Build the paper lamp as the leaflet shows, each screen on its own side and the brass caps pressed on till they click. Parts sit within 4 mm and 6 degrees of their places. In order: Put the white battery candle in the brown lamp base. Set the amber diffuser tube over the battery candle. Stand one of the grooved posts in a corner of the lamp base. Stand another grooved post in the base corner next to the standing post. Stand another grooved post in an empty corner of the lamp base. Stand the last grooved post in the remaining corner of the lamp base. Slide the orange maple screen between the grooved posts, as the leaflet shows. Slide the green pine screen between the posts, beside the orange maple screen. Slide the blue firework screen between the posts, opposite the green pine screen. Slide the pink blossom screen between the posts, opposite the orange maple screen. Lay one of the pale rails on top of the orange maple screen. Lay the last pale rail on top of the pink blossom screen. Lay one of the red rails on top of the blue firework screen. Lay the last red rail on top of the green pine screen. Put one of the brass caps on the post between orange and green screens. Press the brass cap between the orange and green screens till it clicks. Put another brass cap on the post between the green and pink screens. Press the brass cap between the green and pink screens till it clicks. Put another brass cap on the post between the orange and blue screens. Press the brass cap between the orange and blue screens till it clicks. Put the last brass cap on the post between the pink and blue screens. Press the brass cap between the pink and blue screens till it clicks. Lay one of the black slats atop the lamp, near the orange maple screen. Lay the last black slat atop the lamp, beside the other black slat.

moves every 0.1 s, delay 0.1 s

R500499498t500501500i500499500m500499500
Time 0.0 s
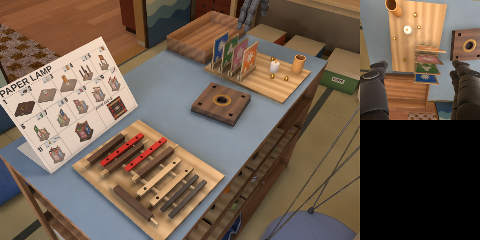C543 R578634550501600500438500422152t500408677i515590678m485590678e672531596

R504498498500498500500t500509500i500491500m500491500
R509498498500494500500t500512500i500488500m500488500e509494500
R518505497500490500500t500511500i500489500m500489500e514485500
R528517496500487500500t500508499i500490499m500490499e520479500
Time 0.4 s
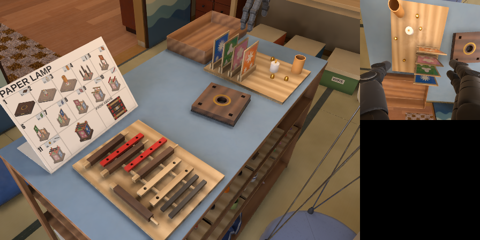C543 R581634550501600500443500418139t500418677i515580679m485580679e674530596

R535528496500485500500t500507500i500489500m500489500e523482500
R537535496500485500500t500506500i500489500m500489500e525500501
R536537496500485501500t500506500i500489500m500489500e529515502
R535540496500486501500t500507500i500489500m500489500e529523502
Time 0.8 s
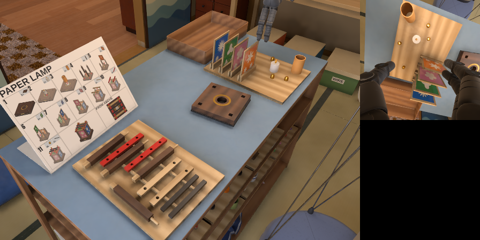C543 R595647549501600500462501408118t500427677i515567678m485567678e681524596

R531539497500487500500t500507500i500489500m500489500
R528537496500488500500t500508500i500489500m500489500
R521531497500490500500t500509500i500488500m500488500
R513524497501492501500t500509500i500488500m500488500e516522500
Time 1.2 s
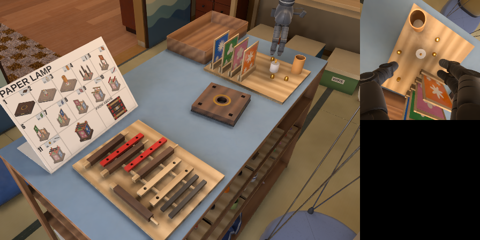C543 R609666548501600500481500402093t500437677i515552678m485552678e692535597

R506514498501495501500t500509500i500488500m500488500
R503505499t500509500i500488500m500488500
R500499499500500500500t500509500i500489500m500489500
Rt500511500i500495500m500495500
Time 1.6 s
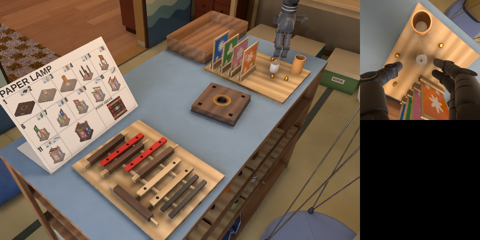C543 R610670548500600501486501401071t500447677i515540678m485540678e694539597

Rt500511500i500496500m500496500
Rt500512500
Rt500503499i500495499m500495499
Rt500512497i500489497m500489497
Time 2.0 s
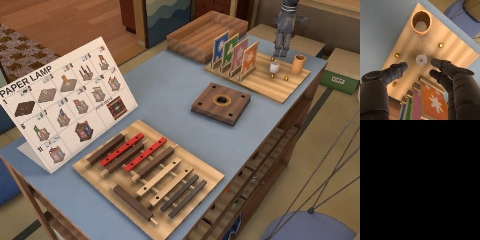C543 R610670548500600500486500401053t500460677i515535678m485535678e694539597

Rt500504499i500498499m500498499
R500497497t500511498i500495499m500495499
Rt500498501i500506501m500506501
Ri500505501m500505501
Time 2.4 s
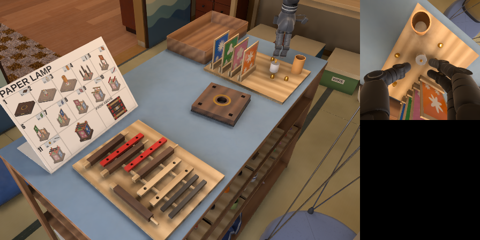C543 R610669547500600500486500401038t500468675i515529677m485529677e694539597

hold
Rt500498501
R501500498
R501508498
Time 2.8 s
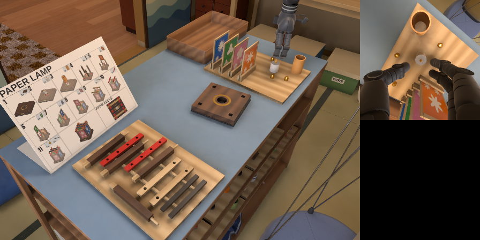C543 R610669547500600500486500401048t500464676i515534678m485534678e694539597

R501516498
R500518498
R500516499500500500500
R500515499
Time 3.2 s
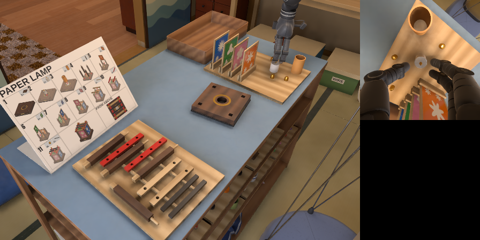C543 R610676547500600500486500401048t500464677i515534678m485534678e693542597

R500514499
R500513498e500506500
R501512498e500504500
R500507499
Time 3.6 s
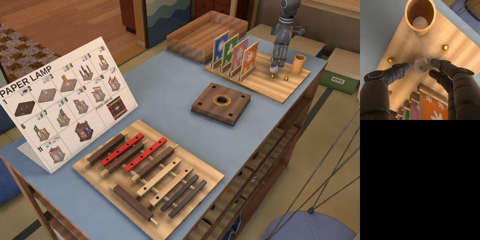C543 R611682547501600500486500401048t500464677i515534678m485534678e691546597

hold
R500499498
Rt500504500i500497500m500497500
Rt500505500i500496500m500496500
Rt500505500
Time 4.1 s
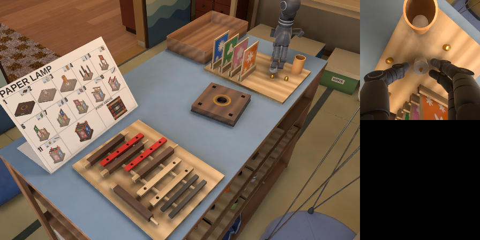C543 R611684547500600500486500401047t500464677i515534678m485534678e691547597

Rt500505500i500496501m500496501
Rt500505500i500496501m500496501
Rt500505500i500496500m500496500
Rt500505500i500494500m500494500
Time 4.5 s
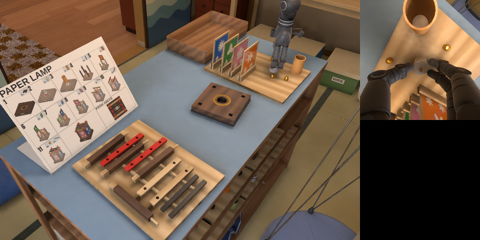C543 R611684547500600500486500401034t500472677i515528678m485528678e691547597

Rt500505500i500494500m500494500
Rt500501500i500499500m500499500
Rt500512496i500491497m500492497
Rt500524490i500482493m500483493
Rt500532485i500475490m500476490
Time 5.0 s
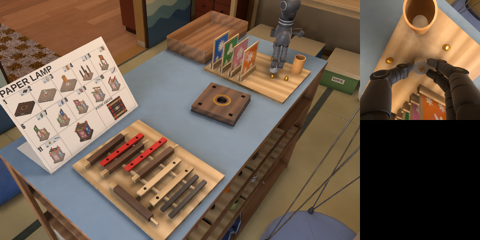C543 R611684547500600500486500401029t500474677i515526679m485526679e691547597

R500497499
R500489499t500531486i500475491m500476491
R500481498t500530486
R500478498
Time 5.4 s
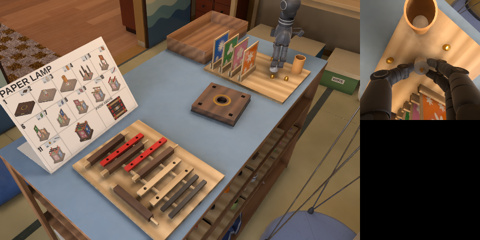C543 R611683547500600500486500401026t500476676i515525678m485524678e691546597

R500480499
R500487499
hold
hold
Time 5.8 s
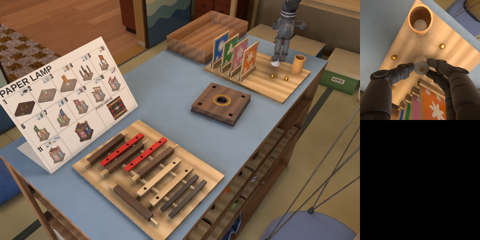C543 R611675547500600500486500401026t500476676i515525678m485524678e693543597

hold
hold
R495492493500503500500
R488486487500506500500
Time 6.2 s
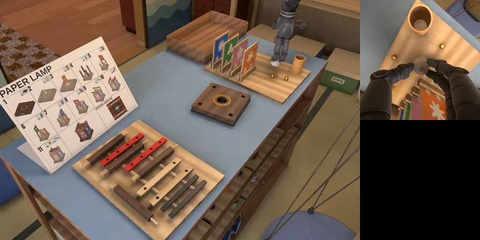C543 R610675547500600500486500401026t500476676i515525678m485524678e693543597

R478484478500507500500e473494501
R470485471500508500500e459495499
R464486466500509500500e452497498
R463488464499509500500e449498494
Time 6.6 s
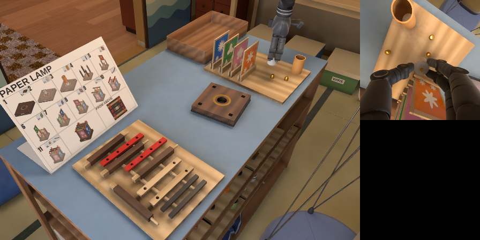C543 R602670539500600500476500403026t500476676i515525678m485524678e681540597

R463489463499509500500
R462491463499509500500
R462493463499509500500
R462494463500508500500e448502486
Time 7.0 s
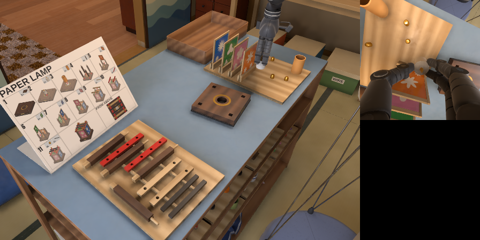C543 R586666524500600499463499407026t500476676i515525678m485524678e658540593

R462496463500508500500e448502483
R462497462499509500500e452505482
R462498462499509500500e450495479
R463502463500509500500e447489475
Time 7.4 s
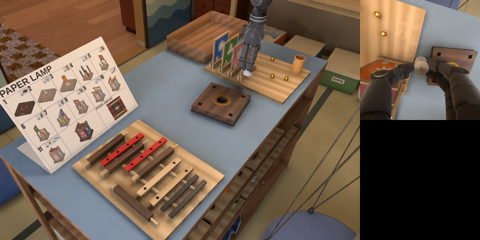C543 R569664509501600499451499413026t500476676i515525678m485524678e634541586

R462503464500509501500e451493474
R464509464499509501500
R468515468499509501500
R474519475500508500500
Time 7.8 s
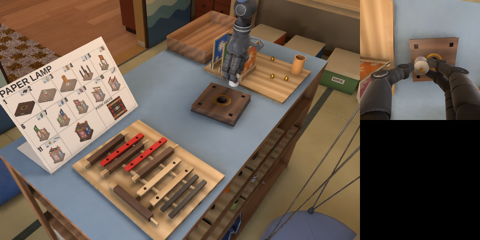C543 R553667494500600499440499420026t500476676i515525678m485524678e612539574

R484521484500506500500
R492518491500504501500
R498510496
hold
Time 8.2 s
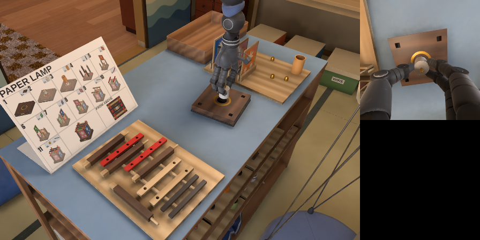C543 R545675487501600498433499426026t500476676i515525678m485524678e603547568

hold
hold
hold
R498504501
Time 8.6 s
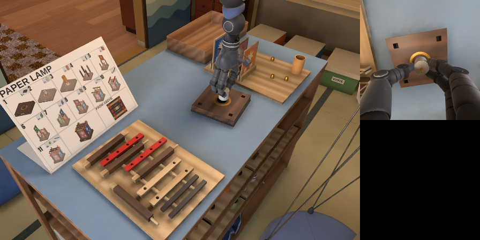C543 R545676487500600498432499426026t500476676i515525678m485524678e603548568

R497508502
R498509502e500505499
R499508500e500505499
R500509498e500507499
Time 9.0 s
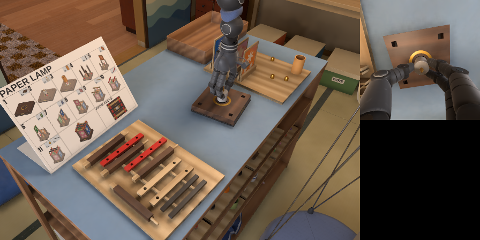C543 R544680488500600498432499426026t500476676i515525678m485524678e603550568

R501510498e501508500
R500510499
R500510499
R500506499
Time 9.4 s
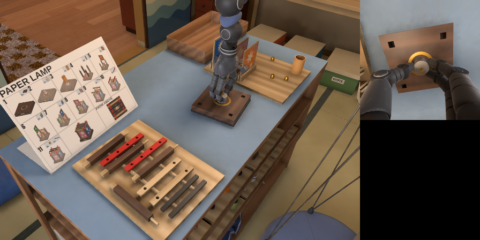C543 R544684488500600498432499426026t500476676i515525678m485524678e603552567

hold
Ri500474490
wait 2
Rt500515494i500487495m500487496
Rt500500501i500499500m500499500
Rt500499500i500501500m500501500
Rt500498500i500503500m500503500
Rt500497500i500503500m500503500
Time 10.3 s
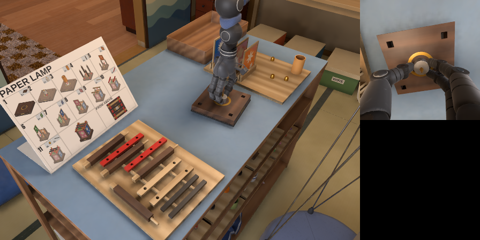C543 R544685488500600498432499426030t500474676i515527678m485526678e603553567

Rt500492500i500507500m500507500
Rt500490501i500507500m500507500
Rt500489501i500504500m500505500
Rt500491501m500502500
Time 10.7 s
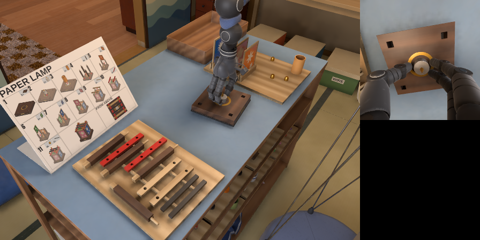C543 R544685488500600499432499426043t500468676i515534678m485533678e603554567

hold
R500495499
R500485499
R501474500t500501500
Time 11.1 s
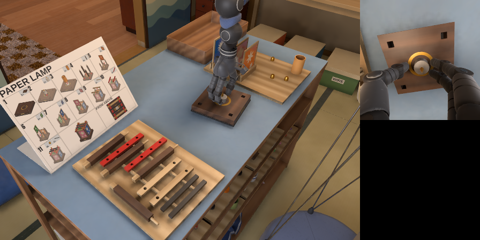C543 R544684488500600499432499426050t500461677i515534678m485534678e603553567

R503467501500499500500t500504500
R513470506500497500500t500498500i500505500m500505500e513478511
R528478516501494500500e524480518
R540484525501492500500e538485526
